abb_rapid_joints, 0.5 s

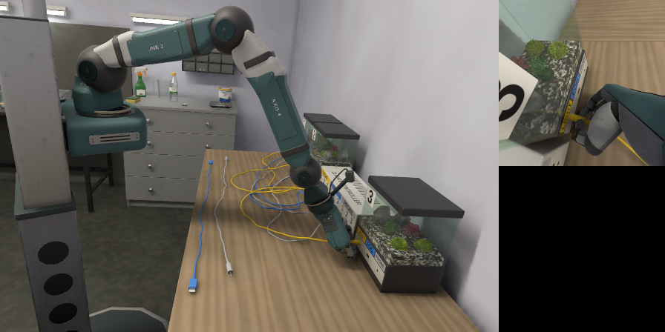R joints 46 65 87 -5 99, 545 -458 30, 78 4 -62, -41 -71 -58, 0, tips 18 36 106, 18 56 110, 7 46 62. Torso joints 718. Base. Camera -91 -897 491, 53 77 -35, 84 -54 8
MoveAbsJ [46.0,64.9,87.0,-4.7,99.1], vmax, fine, tool0;
g_MoveTo 0.3;
Set_thumb [17.6,35.8,106.1];
Set_index [18.3,56.3,109.5];
Set_middle [6.7,45.7,62.1];
Set_torso [718.4];
Set_base [0.0,0.0,0.0];

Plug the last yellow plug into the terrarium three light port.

MoveAbsJ [45.7,65.6,84.8,-3.1,99.4], vmax, fine, tool0;
g_MoveTo 0.0;
Set_thumb [21.0,57.6,90.8];
Set_index [24.3,32.3,89.2];
Set_middle [6.8,45.7,62.2];
